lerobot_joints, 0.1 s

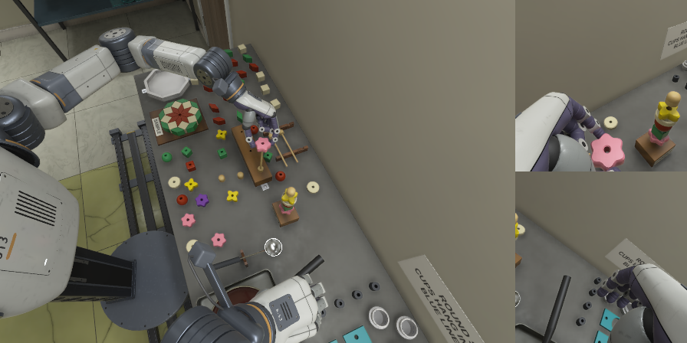R joints 100 52 -81 107 -104 78 -135, 574 -199 278, 0 0 -100, 98 20 0, 70, tips 15 5 124, 21 89 126, 4 90 126, -12 90 121, -28 92 108. L joints 72 56 -65 101 81 -53 49, 612 175 201, -3 -55 -83, -100 8 -2, 24, tips 16 -19 124, 15 -71 125, 7 -44 66, -10 -42 59, -21 -40 54. Torso joints 665. Camera 536 -194 773, 7 44 -89, 98 -18 -1
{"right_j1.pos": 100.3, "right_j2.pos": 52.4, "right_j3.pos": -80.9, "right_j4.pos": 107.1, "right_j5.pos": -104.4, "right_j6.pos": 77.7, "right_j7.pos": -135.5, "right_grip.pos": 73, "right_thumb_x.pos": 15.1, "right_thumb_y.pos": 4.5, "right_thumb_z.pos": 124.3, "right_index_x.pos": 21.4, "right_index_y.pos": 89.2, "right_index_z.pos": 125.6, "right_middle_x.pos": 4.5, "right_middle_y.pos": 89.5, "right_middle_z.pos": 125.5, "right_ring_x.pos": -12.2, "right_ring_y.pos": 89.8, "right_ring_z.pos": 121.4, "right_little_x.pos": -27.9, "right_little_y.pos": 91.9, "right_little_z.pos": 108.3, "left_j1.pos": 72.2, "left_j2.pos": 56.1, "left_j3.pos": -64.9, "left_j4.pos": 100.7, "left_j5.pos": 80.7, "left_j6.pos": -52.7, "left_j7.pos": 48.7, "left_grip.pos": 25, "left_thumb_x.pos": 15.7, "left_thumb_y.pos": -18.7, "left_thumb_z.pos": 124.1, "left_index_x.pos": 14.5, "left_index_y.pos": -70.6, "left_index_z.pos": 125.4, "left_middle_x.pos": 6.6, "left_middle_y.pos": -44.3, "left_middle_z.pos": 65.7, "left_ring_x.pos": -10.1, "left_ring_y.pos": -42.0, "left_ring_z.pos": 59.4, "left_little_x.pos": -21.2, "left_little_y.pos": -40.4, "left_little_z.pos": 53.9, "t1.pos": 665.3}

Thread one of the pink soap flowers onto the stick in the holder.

{"right_j1.pos": 100.4, "right_j2.pos": 52.5, "right_j3.pos": -80.9, "right_j4.pos": 107.2, "right_j5.pos": -104.4, "right_j6.pos": 77.7, "right_j7.pos": -135.5, "right_grip.pos": 73, "right_thumb_x.pos": 15.2, "right_thumb_y.pos": 4.6, "right_thumb_z.pos": 125.0, "right_index_x.pos": 21.4, "right_index_y.pos": 89.4, "right_index_z.pos": 125.6, "right_middle_x.pos": 4.5, "right_middle_y.pos": 89.7, "right_middle_z.pos": 125.5, "right_ring_x.pos": -12.1, "right_ring_y.pos": 90.0, "right_ring_z.pos": 121.4, "right_little_x.pos": -27.8, "right_little_y.pos": 91.9, "right_little_z.pos": 108.3, "left_j1.pos": 70.8, "left_j2.pos": 56.7, "left_j3.pos": -65.2, "left_j4.pos": 101.6, "left_j5.pos": 79.9, "left_j6.pos": -51.4, "left_j7.pos": 48.9, "left_grip.pos": 9, "left_thumb_x.pos": 16.4, "left_thumb_y.pos": -24.6, "left_thumb_z.pos": 123.3, "left_index_x.pos": 15.9, "left_index_y.pos": -64.7, "left_index_z.pos": 124.2, "left_middle_x.pos": 6.6, "left_middle_y.pos": -44.4, "left_middle_z.pos": 65.0, "left_ring_x.pos": -10.3, "left_ring_y.pos": -42.0, "left_ring_z.pos": 59.4, "left_little_x.pos": -20.7, "left_little_y.pos": -40.4, "left_little_z.pos": 54.0, "t1.pos": 665.3}
